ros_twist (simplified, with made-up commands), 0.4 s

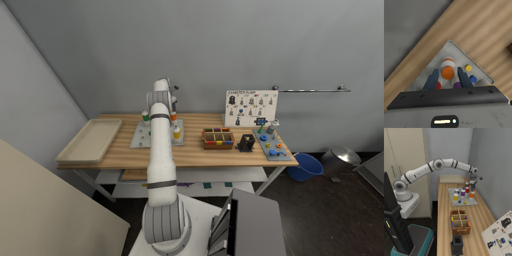R 359 -687 167, -7 -16 -99, -93 36 1, 46. Base. Head -72 43. Camera -51 70 751, 22 -70 -68, -95 -31 0

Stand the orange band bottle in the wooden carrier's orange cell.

twist: {linear: {x: 0.000, y: -0.002, z: -0.007}, angular: {x: 0.00, y: 0.00, z: 0.00}}
gripper: {position: 0.047}
cmd_vel: {linear: {x: 0.000, y: 0.000}, angular: {z: 0.000}}
head: {pan: 0.00, tilt: 0.00}
